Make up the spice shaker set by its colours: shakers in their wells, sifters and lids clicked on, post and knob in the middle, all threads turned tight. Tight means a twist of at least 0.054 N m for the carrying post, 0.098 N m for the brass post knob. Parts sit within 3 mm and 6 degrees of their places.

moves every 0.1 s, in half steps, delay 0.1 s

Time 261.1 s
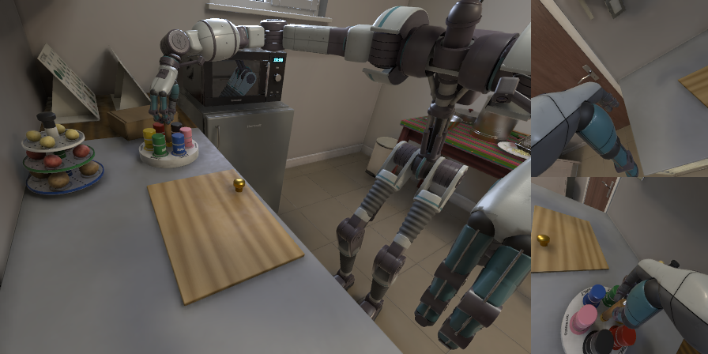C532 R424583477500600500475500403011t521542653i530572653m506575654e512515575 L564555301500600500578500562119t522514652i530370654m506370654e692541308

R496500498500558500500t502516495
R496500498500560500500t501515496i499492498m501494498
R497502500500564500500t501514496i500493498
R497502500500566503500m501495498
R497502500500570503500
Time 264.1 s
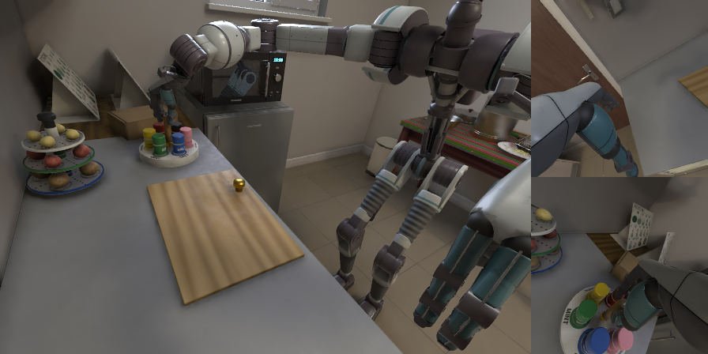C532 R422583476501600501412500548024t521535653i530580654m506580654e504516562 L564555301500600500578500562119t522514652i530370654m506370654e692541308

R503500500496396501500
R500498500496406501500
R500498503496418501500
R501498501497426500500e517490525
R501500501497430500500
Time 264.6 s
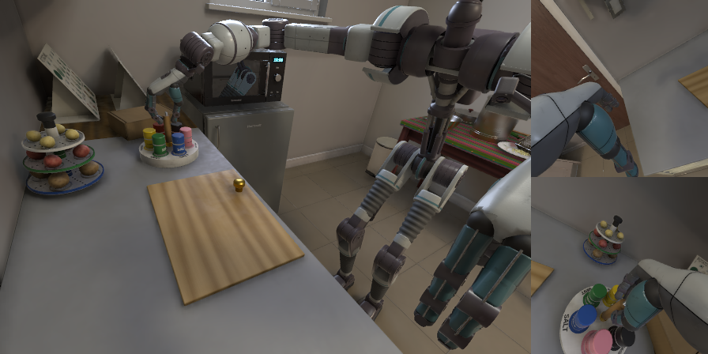C532 R423583476500600501407500464025t521535653i530580654m506581654e515515578 L564555301500600500578500562119t522514652i530370654m506370654e693541308

R499498501497432500500
R497500503496432498500
R499500501497432497500
R499500501499432499500
R500500500499432499500
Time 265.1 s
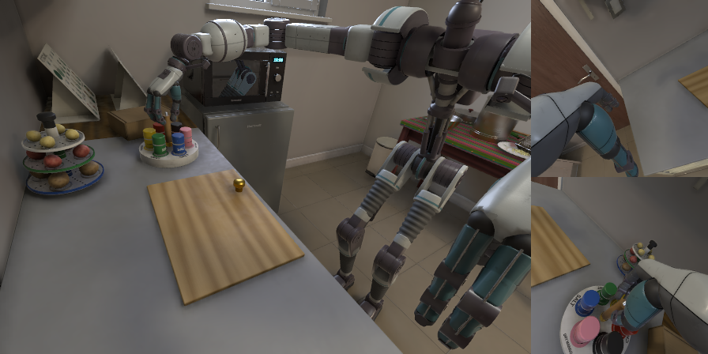C532 R423583477500600501443500418025t521535653i530580654m506581654e515514579 L564555301500600500578500562119t522514652i530370654m506370654e692541308

R500500500499430499500
R500498500499420499500e464534443
R500500500501408499500e455550422
R500504500501398499500
R497504500501390499500
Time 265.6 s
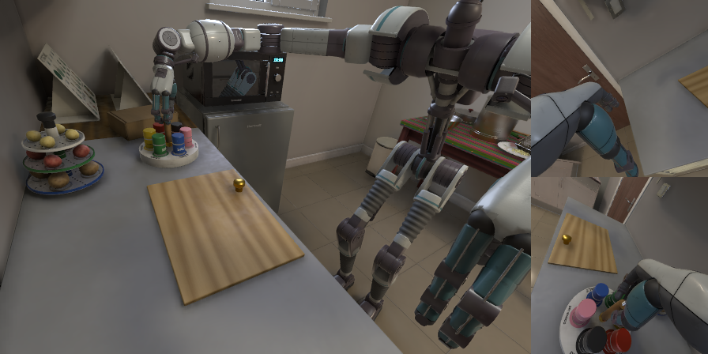C532 R423583477499600500507500400025t521535653i530580654m506581654e508521568 L564555301500600500578500562119t522514652i530370654m506370654e692541308

R499498499500408497500t500504500i500498500m500497500
R500500497502448496500t500506500i500496500m500495500
R501498499503496497500t500502500
R503498500503532500500t500500499i500496500m500495500
R503500500501552499500t500500499i500496500m500495500e525488559
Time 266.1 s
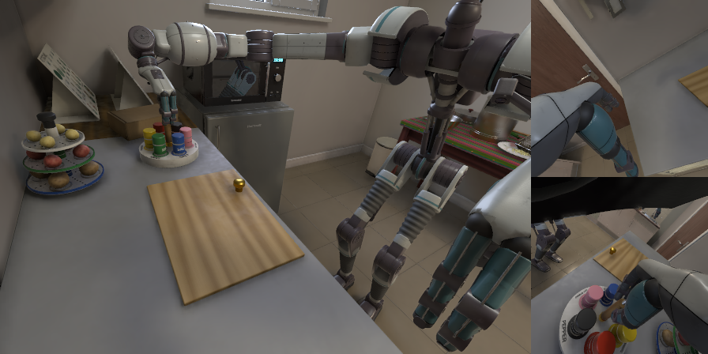C532 R423583477500600499560499420019t521537654i530577654m506577654e499526549 L564556300501600500578500562119t522514652i530370654m506370654e692541308

R501500501500560500500i500496500m500495500
R501498499500568500500i500496500m500501500
R501500499500582500500t500503500i500499500m500499500
R500500500497592500500t501509498i500497498m500497498
R500500500496588501500t502515496i500493497m500495498
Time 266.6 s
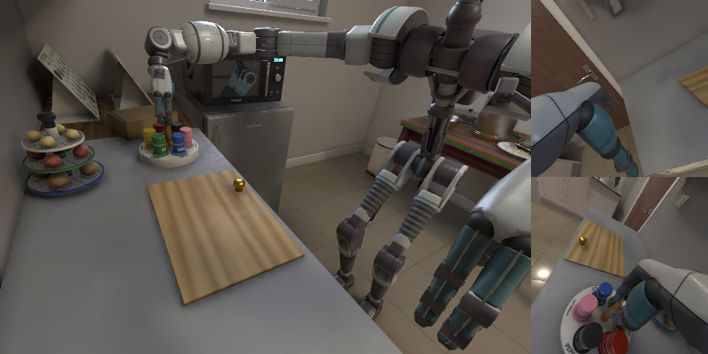C532 R423583477500600502510502400017t521536653i530573655m506574655e507523566 L564556301500600500578500562119t522514652i530370654m506370654e692541308

R500498500497578503500t502515496i499492497m500495498
R501498499499572501500i499491497m501495498
R500498497499570501500
R500498497499570501500i500490497
R501498499499570501500t501513496e509488513
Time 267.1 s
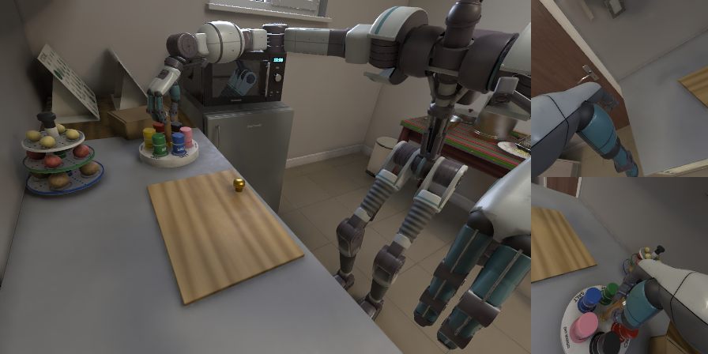C532 R423583477501600501444501417013t521539653i530573654m506573654e515519579 L564555301500600500578500562119t522514652i530370654m506370654e692541308

R501500499499572501500
R500500497501574501500
R499498499501576501500
R499498499501580501500
R499500499501592501500
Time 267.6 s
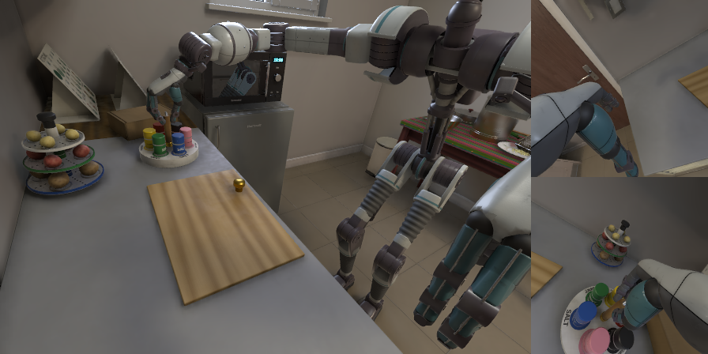C532 R423583477501600500406501465013t521540653i531573654m506573654e515518579 L564555301501600500578500562119t522514652i530370654m506370654e692541308

R499500499501604501500
R499500499503612500500e448524415
R499500499503616500500
R499500499503618500500e445522390
R500500500504608499500t502509498i499494498m500496499
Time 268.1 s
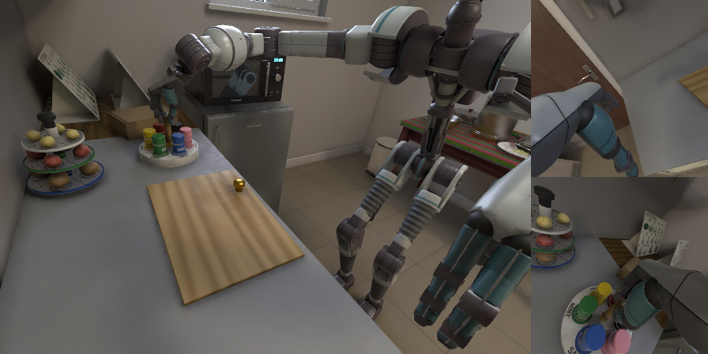C532 R422583477500600498414501551013t521539653i531573654m506573654e505523563 L564556301501600500578500562119t522514652i530370654m506370654e692541308

R500498500504570499500t500503500i500498500m500499500
R501498499504530499500t500499500i500501500m500501500
R503500500
R503500500501500499500i500501499m500501499
Rt500499500i500501500
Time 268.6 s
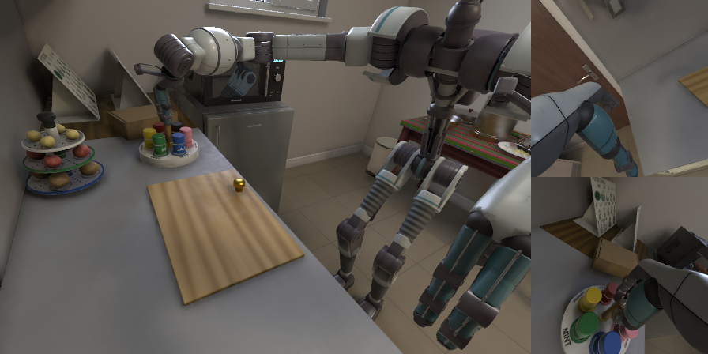C532 R422583477500600500451500587016t521538653i531574655m506575655e499527549 L564556301501600500578500562119t522514652i530370654m506370654e692541308

R500500500t500496500i500503500m500504500
hold
Rt500498500i500502500
Rt500501500i500502500m500502500
R500500500500496500500i499502500m500502500
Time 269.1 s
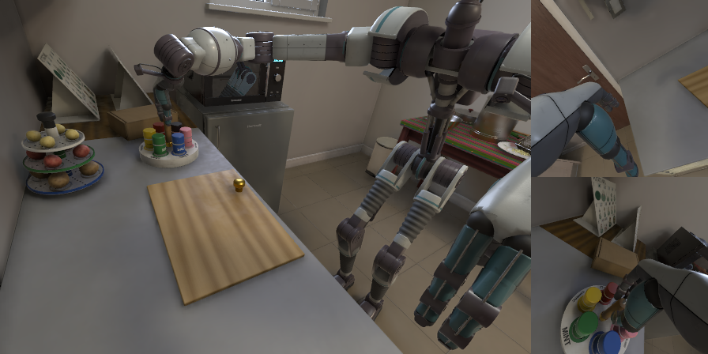C532 R422583477500600500450500587023t521535653i531578654m506579655e499527548 L564555301500600500578500562119t522514652i530370654m506370654e692541308

R500500500500492500500
R500500500500466500500
R500500500499426501500
R501498501499396501500t500499500e546472602
R503498503499384501500
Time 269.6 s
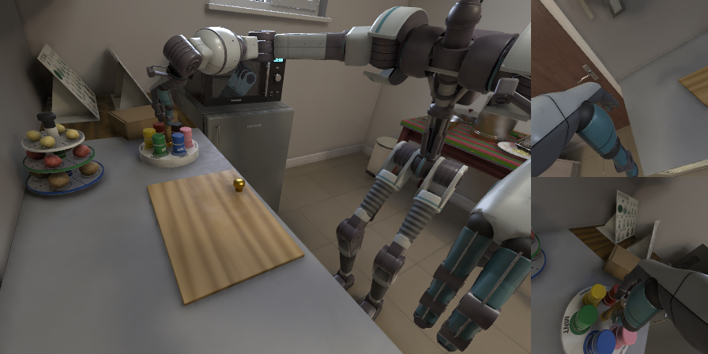C532 R422584476500600501424500565024t521536653i530580654m506580655e502526555 L564556300500600500578500562119t522514652i530370654m506370654e692541308

R504496502497386500500
R504500502497392500500
R501498501497400500500
R501500501496412501500
R499498501494420500500
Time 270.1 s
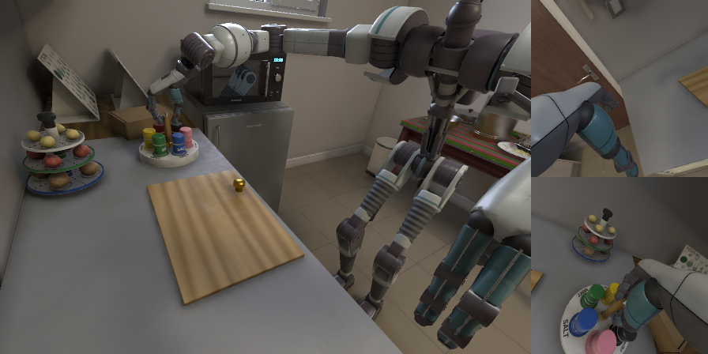C532 R423583476500600502403501477025t521535653i530580654m506580655e513520576 L564555301500600500578500562119t522514652i530370654m506370654e692541308

R500498503496424498500e513484520
R499498501497428500500
R499498501497432500500
R499498501497432500500
R499500501497430500500
